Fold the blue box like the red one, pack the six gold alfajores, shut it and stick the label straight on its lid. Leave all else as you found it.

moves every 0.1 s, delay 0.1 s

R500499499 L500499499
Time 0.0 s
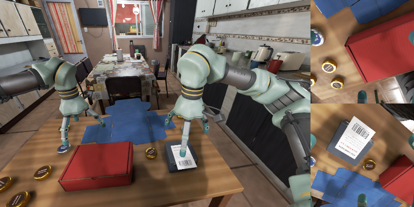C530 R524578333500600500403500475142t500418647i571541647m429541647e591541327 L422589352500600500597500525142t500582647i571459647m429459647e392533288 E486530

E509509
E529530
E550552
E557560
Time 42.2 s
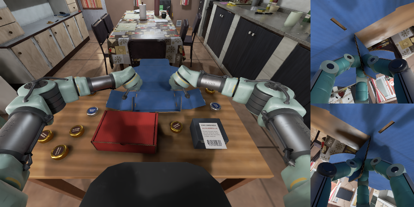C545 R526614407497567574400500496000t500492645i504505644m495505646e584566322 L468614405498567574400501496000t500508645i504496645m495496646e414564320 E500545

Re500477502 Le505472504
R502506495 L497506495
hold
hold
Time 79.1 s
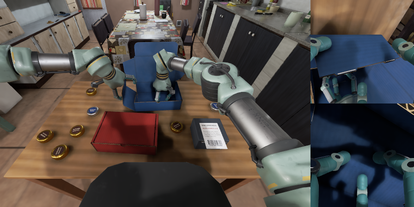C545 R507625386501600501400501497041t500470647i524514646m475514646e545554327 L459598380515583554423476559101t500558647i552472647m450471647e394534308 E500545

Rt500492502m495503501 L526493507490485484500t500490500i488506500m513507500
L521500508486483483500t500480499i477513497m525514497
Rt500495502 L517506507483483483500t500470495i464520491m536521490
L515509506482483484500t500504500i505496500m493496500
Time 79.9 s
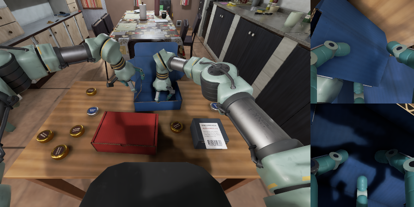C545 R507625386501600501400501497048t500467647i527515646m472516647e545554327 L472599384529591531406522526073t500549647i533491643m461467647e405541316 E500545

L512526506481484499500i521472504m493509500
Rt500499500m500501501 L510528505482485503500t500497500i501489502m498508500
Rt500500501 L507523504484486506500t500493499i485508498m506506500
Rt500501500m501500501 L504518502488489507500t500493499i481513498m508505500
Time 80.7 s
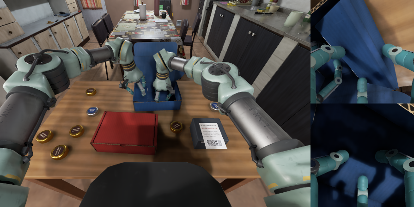C545 R506625386500600501400500497048t500468647i527516647m473517647e544554327 L476611386521598507403521493068t500543646i533479646m461477647e425546323 E500545

Rt500502500m502498500 Li509498501
Rt500502499 L501502500500500503500t500498500i498503500m502501500
Rt500503499 L503507500500500506500t500491498i488508497m510506498
Ri502501502m502498500 L504512500500501509500t500483496i478514494m519511495
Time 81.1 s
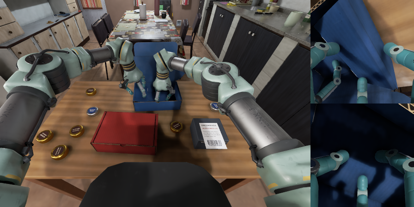C545 R506625386500600501400500497046t500469647i527515647m473516647e545554327 L476611386519598506402520493073t500544647i539477647m462478647e426546324 E500545

Rt500501500 L503514501500501510500t500475493i468519488m529517489
L502514501500501509500t500475491i470519485m528516486
Rm503499499 L502515501500500507500t500484496i486510494m513507495
L503516502500500505500t500488498i498503502m501501502
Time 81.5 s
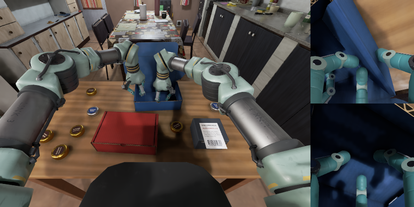C545 R507625386500600501400500497043t500470647i526513647m473514647e545554327 L475615387508600506401508493017t500528642i508494636m491494636e432546325 E500545

Ri503505502 L503518502t500495501i508497507m491496507
Rt500499500i504505502m501501500 L502518502499501503500i509497507m490496507
Ri504505502m499501500 L501516501500501503500t500498501i512495506m489495506
Ri504506502 L500513500500501503500t500514504i507499505m495498504
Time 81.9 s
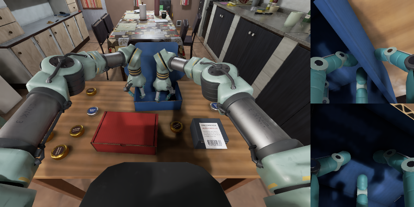C545 R506625386500600500400500497041t500471646i525513646m475514646e544554327 L474620388503600505400503493026t500528644i513490642m484490643e436548326 E500545

Ri505506502 L499510500500500502500t500525503i491508496m511507496
Rt500498501m498501501 L498506500t500508500i479515487m524514486
Rt500497501 L495502500500500500500t500484494i481513488m520513488
L493501500500500498500t500479493
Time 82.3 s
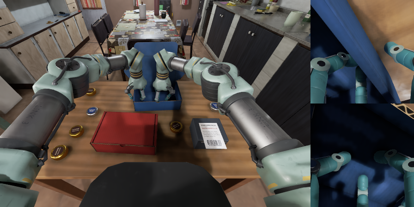C545 R506625386500600500400500497042t500472646i526515646m475516646e544554327 L475623388501600505400501493025t500543647i507493640m494494639e438551326 E500545

Rt500496501i505504502m498499501 L491500500500500497500t500481493i486510490m513510490
L491500501500500496500t500485494i470520481m529519482
Rm498499501 L492500501499500497500
Ri505501502 L491500500499499497500i470520480
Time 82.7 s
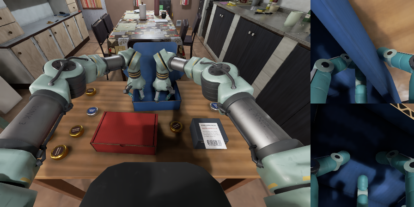C545 R506625386500600500400500497045t500470646i526518646m474516646e544554327 L474623388505600505400505494015t500533644i505495642m495496642e435551326 E500545

Rt500498501 L492501500499499497500t500482493i467520473m532519475
Ri504499503 L492501500499500496500t500481493i465518472m533517473
Ri504498503 L493501500500500495500t500481493i465517471m534516473
L492502500500500495500t500481493i464515470m535515471
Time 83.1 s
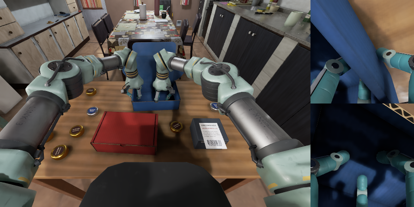C545 R506625386500600500400500497046t500469647i527518647m474515647e544554327 L472623388510599504401510494012t500531644i504503646m495503645e433552325 E500545

Ri504498502 L492502500500500495500t500481493m536514470
L492503500499500496500i464514468
Rt500500501i504498502 L492503500499500495500t500481493
R502497499 L492504500t500482492
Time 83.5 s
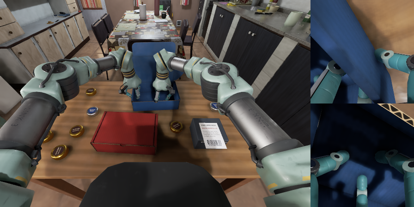C545 R506625386500600500400500497046t500469647i526516647m473515647e544554327 L471623388516599504402516494011t500528644i505504647m496504646e429553325 E500545

R502479499t500500501
R501460499t500500499i504499501 Lt500484493i464514469m535513470
R501444498t500501499i499500499m501500500 Lt500486494i465513470m534513471
R499440496500499500500t500500499i498501498m500501499 L497502498500500500500i465512471m533512472
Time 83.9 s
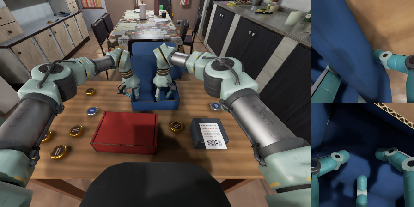C545 R506617385500600500400500497047t500469647i530515649m473515647e545550327 L470623388519598503402519494009t500525643i505505647m496505646e427553324 E500545

R497440495501497500500i498501498 Lt500487495i466512472m533512473
R493450493502492499500t500497500i501502499m497502500 Lm532512474
R489467489503487499500 Lt500488495i467512473
R487484486503483498500t500495500i504503500m496502500 Li467511474m532511475
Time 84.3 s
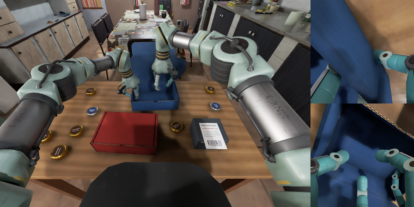C545 R505598384501600502400501491049t500468647i528516647m472516647e546537325 L470623388519598503402519494010t500526643i505505647m496505646e427553324 E500545

R486494485504481498500 Li468511474
R485498485505480498500t500495500i505503500m496503500 Lt500489495i468511475m531511476
R485499485505480499500
R485499485504480499500t500495500i505503500m495503500 Lt500489496i469511476m530510477
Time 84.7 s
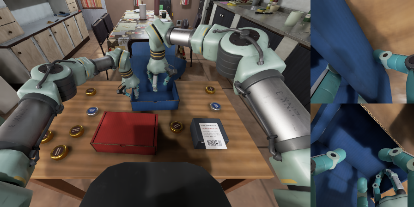C545 R500595379502600507405504469059t500462647i532519647m468519647e548532325 L470623388519598503402519494010t500526643i505505647m496505646e427553324 E500545

R485499485504480498500i503502500
R485499486505480498500t500495500i505503500m495503500
R485499486505480498500t500496500
R485499486504480499500t500495500i505503500m495503500 Lt500490496i469510477
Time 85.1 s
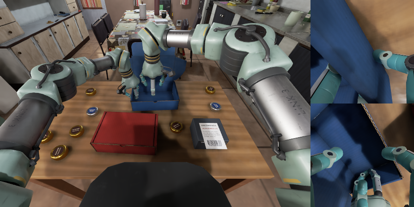C545 R495595375501599513415508447069t500457647i537521647m463522647e550530324 L470623388519598503402519494010t500526644i505505647m496505646e427553324 E500545

R485499485504480499500t500496500 Li470510477m529510478
R485500485504480498500t500495500i504503500m495503500
R484500485505480497500t500496500i503502500 Li470510478m529510479
R484500486505481496500t500495500i505502500m495502500 Lt500491496
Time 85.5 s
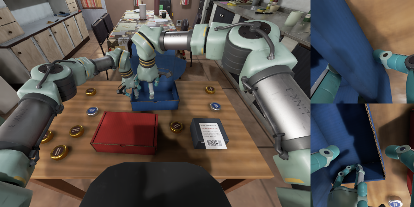C545 R489596370500598519431513429080t500452647i542524647m458524647e550528324 L470623388519598503402519494010t500526644i505504647m496505646e427553324 E500545

R484499486505481495500t500496500i504502500
R485499486505481494500t500495500i505503500m495503500
R485499485504481494500t500496500 Li471509478m528509479
R484499485504481495500t500495500i505503500m495503500 Lt500491497i471509479
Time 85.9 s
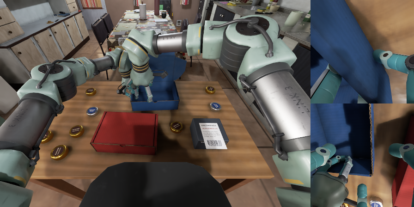C545 R484596366501597525450522416091t500446647i546527647m454527647e548526323 L470623388519598503402519494010t500526643i505504647m496505647e427553324 E500545

R485499486504481495500
R485499486505481495500t500495500i505503500m495503500
R485499486505481494500i503502500m497502500
R485500486505481495500t500494500i504502500m496502500 Lm528509480
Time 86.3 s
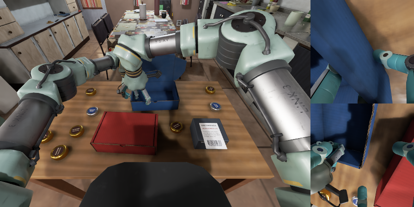C545 R478596361500595530473529408102t500441647i551530647m449530647e544524322 L470623388519598503402519494010t500526644i505504647m496505647e427553324 E500545

R485500485505481494500t500496500m497502500 Lt500492497
R485505486504481495500t500495500i504502500m496502500 Li472509480m527509481
R486513487504482495500
R490517490503486496500
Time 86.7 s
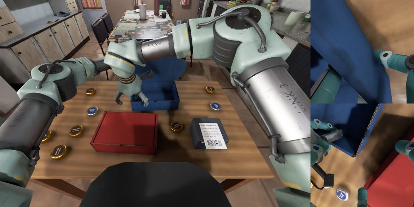C545 R473597356499593535497535407112t500435647i555532647m445532647e540522321 L470623388519598503402519494010t500526644i505504647m496505647e427553324 E500545

R494512493 Lm527508481
Lt500493497
hold
hold
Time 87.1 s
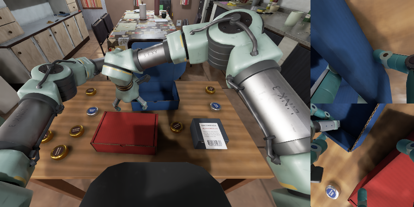C545 R471601354498593537506537407114t500434647i556532647m444532647e538524321 L470623388519598503402519494010t500526643i505504647m496504647e427553324 E500545

R500499500 L498502499t500492497m527509480
R498499499 L495502498500499500500t500491497i471509479m528509479 B500500497
R495499499500499500500 L491502498i471510478 B499500494
R492499498500498500500 L488502497500498500500 B499500491
R489499498500497500500 L485502497500497499500 B499500489
R486499497500496501500 L481502496500496499500 B499500486
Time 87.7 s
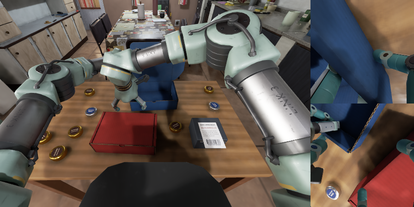C545 R470601354498593537507537408114t500434647i556532647m444532647e537524321 L468623388518598504402519493010t500526643i505505647m496505647e425553324 E500545

R483499497500496501500 L478502496500496500500 B498500484
R481499497500496500500 L476502495500496500500 B498499482
R479499496500495500500 L473502495500496500500 B498499480
R478498496501495500500 L471502494500495500500 B498500478
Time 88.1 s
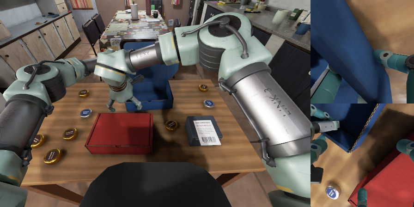C545 R464601353496593537511537408114t500434647i556532647m444532647e533525320 L460623387518598505403519488010t500526644i505505647m496505646e419553322 E500545

R477499495501495501500 L471502493500495500500 B498500477
R476499494500494500500 L469502492500494500500t500490496i470509478m529509479 B498500476
R476499493500494500500 L469502492500494499500 B497499476
R477498493500494500500 L469502492500494499500 B497500476
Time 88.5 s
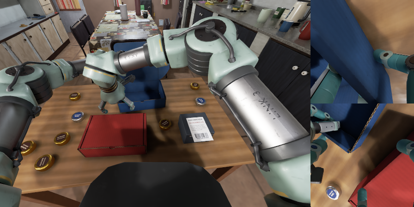C545 R455601352494593537517538409114t500434647i556532647m444532647e526527319 L450623385518598506403519482011t500526644i505505647m496505646e410552319 E500545

R477498492500495501500 L470502491500495499500t500489496i469509477m529509478 B497500477
R477499493500495501500 L471502490500495500500i469510476m530510477 B498500478
R478500493500495500500 L472502490499495500500 B498499479
R480499493500495500500 L475502491499495500500t500489496 B498499480
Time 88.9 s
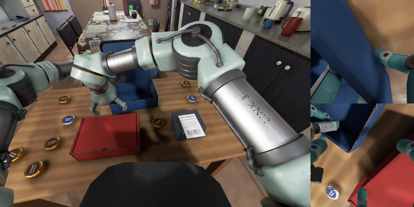C545 R447601350491593536523537410114t500434647i556532647m444532647e520528317 L439623383518598507405519476011t500526643i505505647m496505646e402552315 E500545

R482498493500495500500 L477502491500496500500 B498500482
R484498493500496500500 L480502491500496500500 B498500484
R486499494500497500500 L483502492 B499500487
R490499495500498500500 L486502493500497499500 B499500490
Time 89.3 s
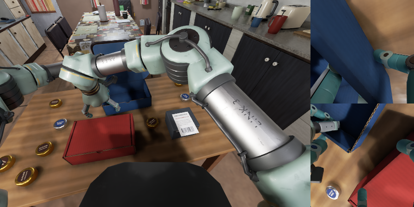C545 R440601347489593536529537412114t500434647i556532647m444532647e514530315 L430623380517598508406519470011t500526643i505505647m496505646e395552311 E500545

R493499496500498501500 L490502495 B499500492
R496499497 L492501496i470509477m529509478 B499500495
R498499498501499500500 L496501497500499500500t500491497i470509478m528509479
Lt500492497
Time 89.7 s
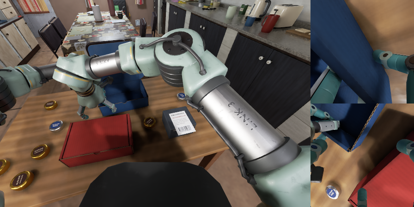C545 R436601346488593535531537412114t500434647i556532647m444532647e512530314 L426623378518598508407519468010t500525643i505505647m496505646e392552308 E500545

Li471509479
Lm527508480
hold
Lt500493498i471508480
hold
Lm527508481
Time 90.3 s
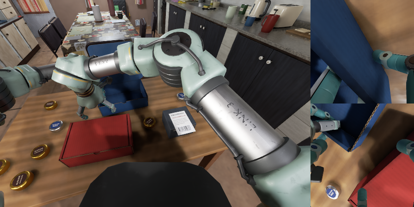C545 R436601346488593536531538413114t500434647i556532647m444532647e511530313 L426623378517598509407519467010t500525643i506505647m496505647e392552308 E500545

Li472508480m526508481
Lt500494498i472508481m526508482
Li473508481m525508482
Li473508482m525507483
R501499500 L501498500t500495498i474507482
R504500506 L503497503m524507483
R506501512 L506495507i474507483
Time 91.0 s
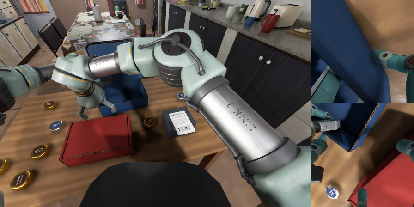C545 R436601346488593536531538413114t500434647i556532647m444532647e511530313 L426623378517598508407519467009t500525643i506504647m496504647e392552308 E500545

R509501517500501500500 L511495514i474507482m525507483
R509501518 L515495519t500493498i473508481m526508482
R509501518500501501500 L517496522i472508481
R509501517500501501500 L516497522
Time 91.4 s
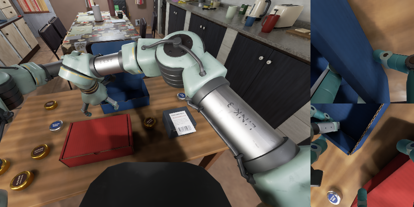C545 R438602351489593536530537412114t500434647i556532647m444532647e513532314 L429622382518598508408519467010t500526643i506505647m496505647e397552311 E500545

R509501517 L514499519
R508503517 L512501516t500494498i473507482m525507483
R506513512 L508501510i474507482m524507483
R504522505 Lt500495498i475507483m524507484
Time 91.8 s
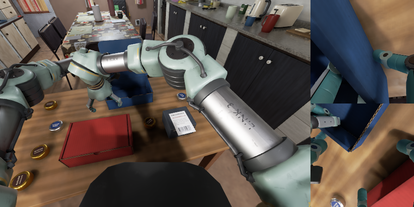C545 R441603358488593536529537412114t500434647i556532647m444532647e514534315 L433623390518598508407519467010t500526644i506505647m496505647e407553317 E500545

R502520500 Lm523506484
R501510498 Li475506484
Lm523506485
Li474506483m524507484
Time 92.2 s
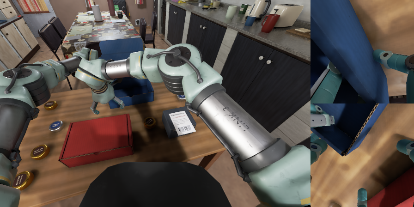C545 R441609359488593536529537412114t500434647i556532647m444532647e514538316 L434623392518598508407519467010t500526644i506505647m496505647e410554318 E500545

hold
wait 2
L501498497
hold
hold
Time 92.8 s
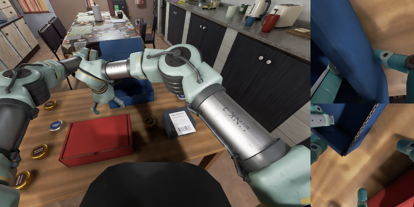C545 R441609359488593536529538412114t500434647i556532647m444532647e514538316 L434623391518598508407519467010t500526644i506505647m496505647e409554318 E500545

hold
R498503498500503500500
R496507497500506500500
R496511496
R499512497
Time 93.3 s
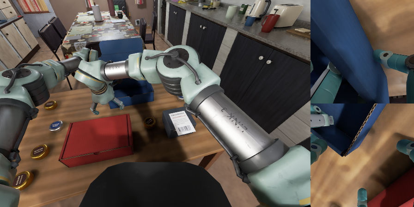C545 R441610359489593536527537411114t500434647i556532647m444532647e512539316 L434623391517598508407519467010t500526644i506505647m496505647e409554318 E500545

R502512498
R503512498 L501498498
R504514498
R504517498 L501498498
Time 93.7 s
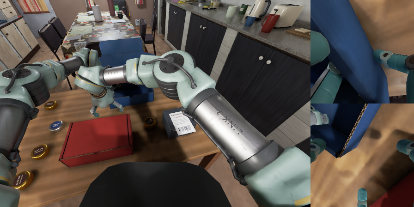C545 R440614359490592537525538411116t500432646i556532647m444532647e511542316 L434623391517598508407519467010t500526644i506505647m496505647e409554318 E500545

R505520498t500506501
R505522499t500508502
R506520500t500511503 Li475507483
R507518501t500514504
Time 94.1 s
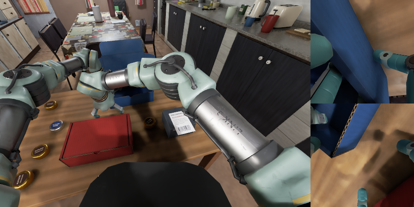C545 R440616359488590541524543413120t500425644i556532647m444532647e512543317 L434623392517598509407519467010t500526643i505505647m495504647e409554319 E500545

R508516501t500517504
R508515501t500520505
R508515501t500522505
Rt500524505
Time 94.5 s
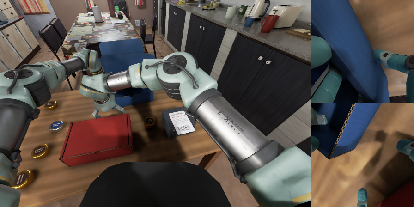C545 R441617360487589543525545414121t500424644i556532647m444532647e513543318 L434623392518598509407519468010t500526643i505505647m495504647e409554319 E500545

R507515500491502497500t500525505
Rt500527505
Rt500528504
Rt500529504
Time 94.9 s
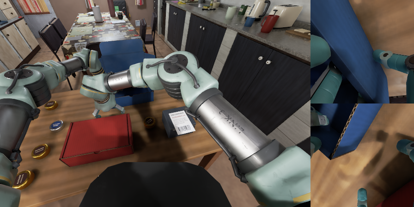C545 R441617360486589544525546415119t500427645i556532647m444532647e514543318 L434623392518598509407519467010t500526643i505505647m495504647e409554319 E500545

Rt500530503
R507515499t500531503
R504508499t500531503 L500497498
R501500498t500532502 L500496498
R499492498t500531502
R498486496492501497500t500528501
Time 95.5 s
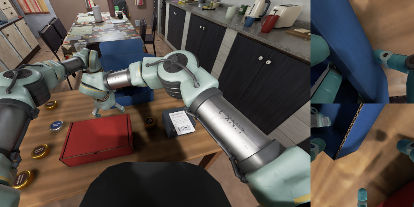C545 R440615360487589543525545414115t500434647i556532647m444532647e513542317 L434623392518598508407519467010t500526643i506505648m496504647e409554319 E500545

R505478496493500498500t500524500
R512472498t500517499 L501497497m524507483
R519466502t500504499 Li474507482
R521465502498501500500t500485499i498499500m502499500 L503498496
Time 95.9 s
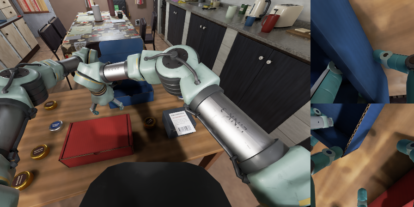C545 R442609359489592537525539411097t500460648i556532647m444532647e514538316 L434622391518598508408519467010t500526643i506505647m496505647e409553317 E500545

R525472498497506501500t500479499 L507498488t500494498
R528482492495511501500t500488499i493496500m507496500 L512498479500501500500m525507483
R530490488494515502500t500493499i497498500m503498500 L516497471
R531495487494517502500t500500499i498499500m502499500 L517497468500502500500
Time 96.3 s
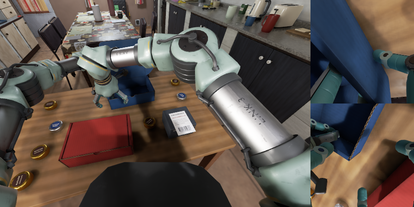C545 R449599359491593535520536409105t500442647i554531647m446531647e521530317 L436622388517598508407519467010t500526643i506505647m496505647e405552316 E500545

R532497487494517503500t500503500i498499500m502499500 L518498467
R532499487493517503500t500509500i491495500m509495500 L518498468500502500500
R532499487493516503500t500503500i496498500m504498500 L518498469
R531499487493516502500t500502500i495497500m505497500 L517498471500502500500t500496499i481507488m519506488
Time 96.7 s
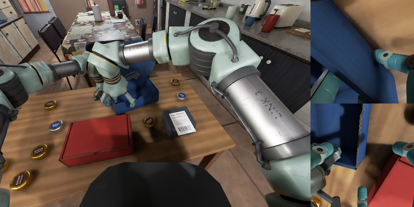C545 R460598355494596529500529404096t500445647i549528647m451528647e530527320 L442622377517598508407519469010t500526643i505504647m495505647e398551312 E500545

R531499487494517501500t500509499i486492498m514492498 L511499479499501501500t500499500i493502497m507502497
R531499487494517501500t500501500i496498500m504498500 L503500489499499502500t500501500i500499500m499500500
R531498487494517501500t500502500 L498501497498498502500t500502500i502499500m498499500
R531498488494517500500t500500501i501501500m499501500 L497501500498498502500t500500499i500500499m501500499
